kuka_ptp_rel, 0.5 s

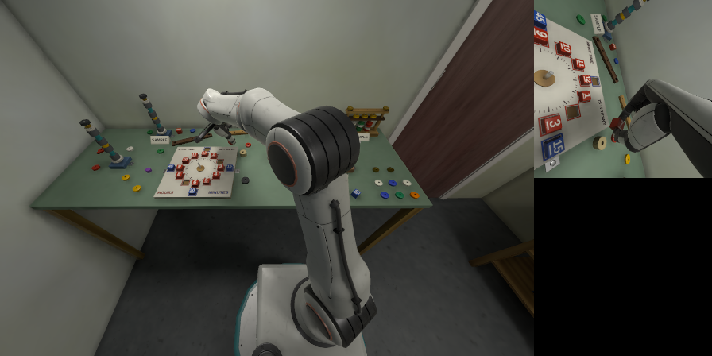R joints -34 23 88 -43 37 1, 697 329 887, 26 -33 -91, 79 61 0, 10, tips 22 44 176, 22 86 178, 10 64 89, -14 61 79, -31 60 72. Torso joints 347. Base. Head 0 50. Camera 19 157 1409, 64 0 -77, 0 -100 0

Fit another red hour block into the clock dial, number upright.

PTP_REL {A1 -14.56, A2 3.95, A3 -6.58, A4 -18.34, A5 25.39, A6 22.03}
GRIP(0.0)
